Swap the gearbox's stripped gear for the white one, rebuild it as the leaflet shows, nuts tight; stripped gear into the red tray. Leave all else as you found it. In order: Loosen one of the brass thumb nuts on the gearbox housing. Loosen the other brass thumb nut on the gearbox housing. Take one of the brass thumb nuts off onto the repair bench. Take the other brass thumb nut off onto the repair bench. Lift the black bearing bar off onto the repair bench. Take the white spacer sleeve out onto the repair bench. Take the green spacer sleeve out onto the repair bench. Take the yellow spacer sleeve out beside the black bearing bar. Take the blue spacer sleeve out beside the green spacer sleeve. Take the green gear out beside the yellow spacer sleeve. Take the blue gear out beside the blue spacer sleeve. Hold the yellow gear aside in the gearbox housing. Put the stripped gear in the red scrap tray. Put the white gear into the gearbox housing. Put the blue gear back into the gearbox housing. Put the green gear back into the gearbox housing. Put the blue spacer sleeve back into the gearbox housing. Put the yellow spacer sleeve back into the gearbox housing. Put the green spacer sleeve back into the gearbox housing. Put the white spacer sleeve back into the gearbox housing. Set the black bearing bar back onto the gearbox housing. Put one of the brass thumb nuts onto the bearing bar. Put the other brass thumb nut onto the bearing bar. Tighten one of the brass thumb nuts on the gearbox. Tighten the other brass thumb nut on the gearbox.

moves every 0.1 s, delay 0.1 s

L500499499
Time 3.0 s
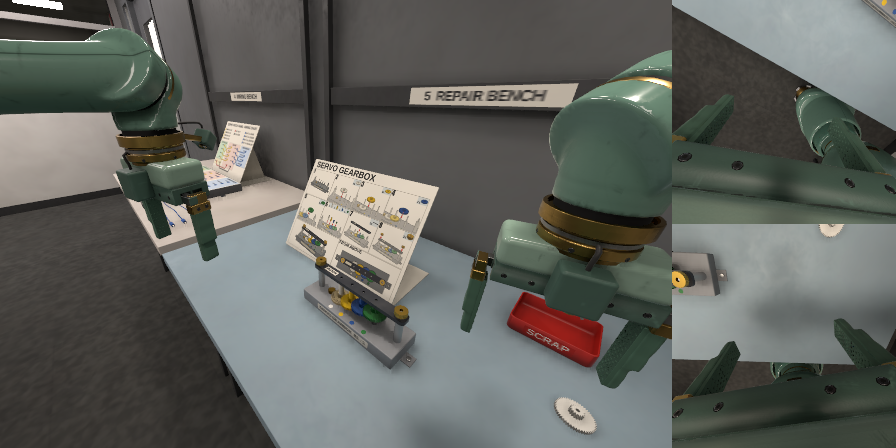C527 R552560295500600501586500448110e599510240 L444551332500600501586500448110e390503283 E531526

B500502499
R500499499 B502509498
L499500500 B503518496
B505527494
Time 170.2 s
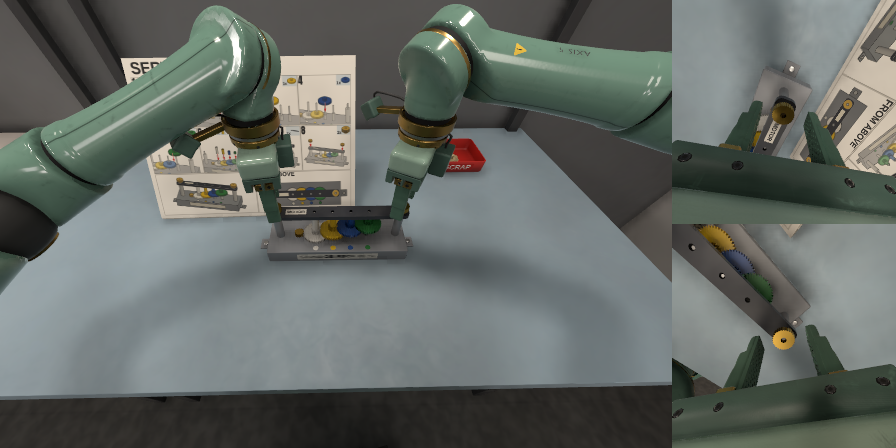C549 R529576327499600501549500587050e597530302 L473577326500600499480501598050e416547289 E492549

R515460493500500500540 L486460492500500500540e484457494
R527466487500500500524 L473466485500500500527e471463487
R538478481 L462477480e463479481
R544485479 L457486478
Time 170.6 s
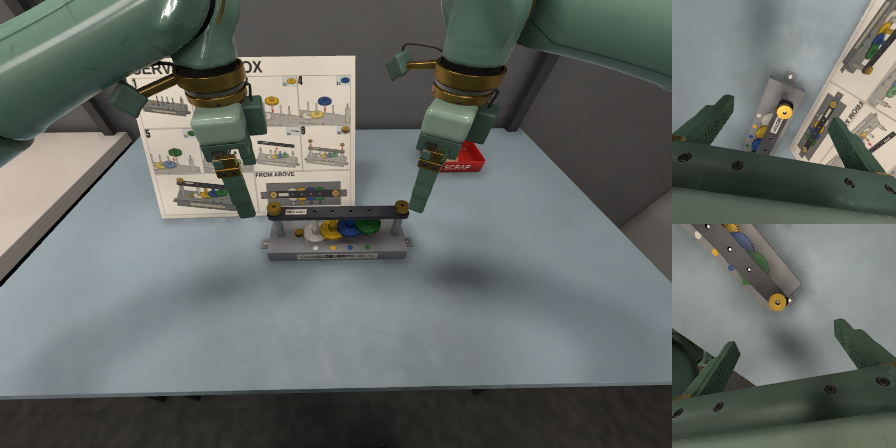C549 R538562323499600501549500587110e602523298 L465563322500600500480500598110e410533287 E492549

R543487480 L458488478
R534491483 L466491482e471489478
R523494489 L477494488e481488483
R512498495 L488497494e491492491
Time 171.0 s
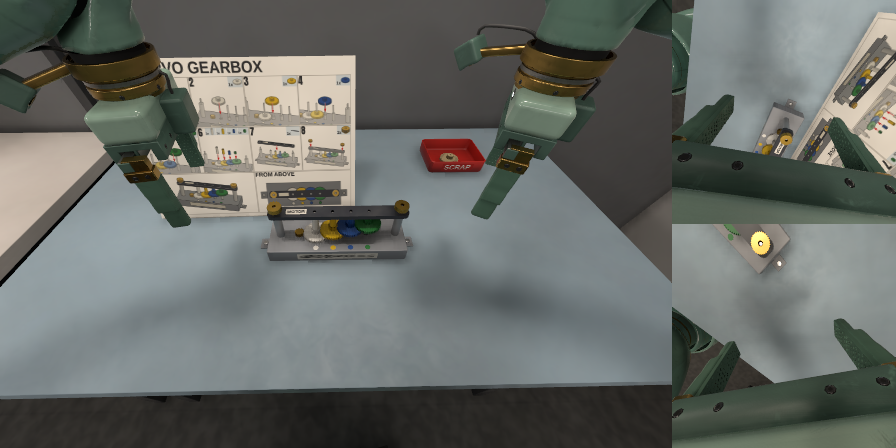C549 R554558316499600501549500587110e617522286 L450558314501600500480500598110e394528277 E492549

R504499498
hold
hold
hold
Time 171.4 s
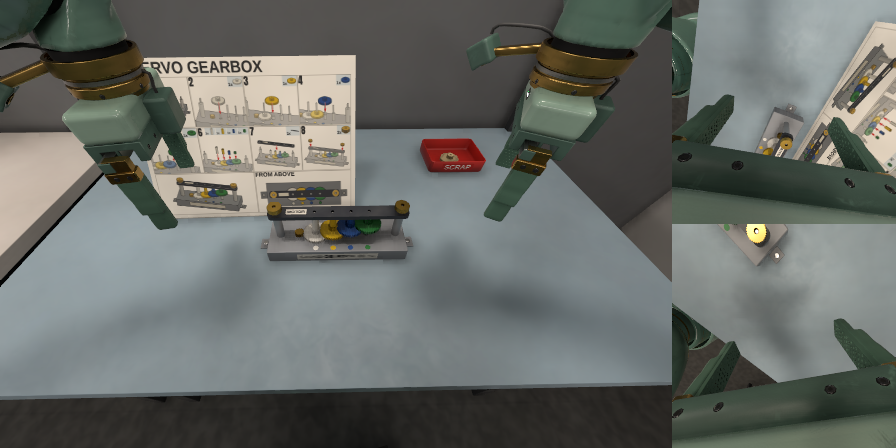C549 R556557315499600501549500587110e619522284 L448558313501600499480501598110e392527274 E492549

hold
hold
hold
hold
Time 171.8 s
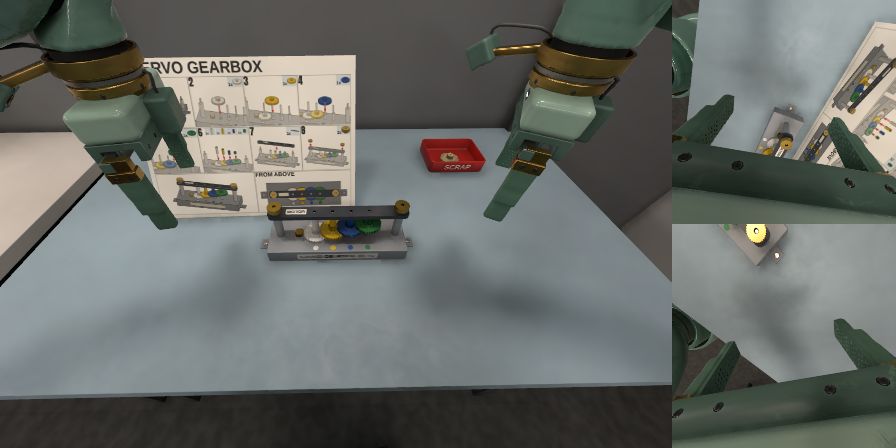C549 R556557315499600501549500587110e619522284 L448558313501600499480501598110e392526275 E492549

hold
hold
hold
hold
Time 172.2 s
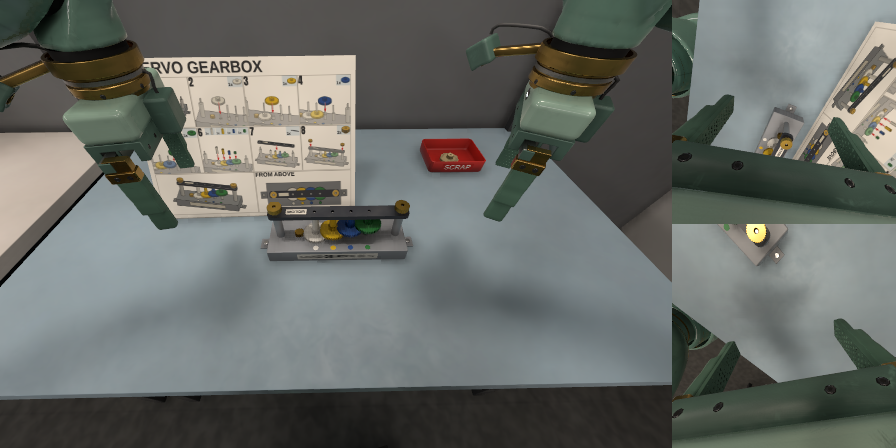C549 R556557315499600501549500587110e619522284 L448558313501600499480501598110e392527275 E492549

done
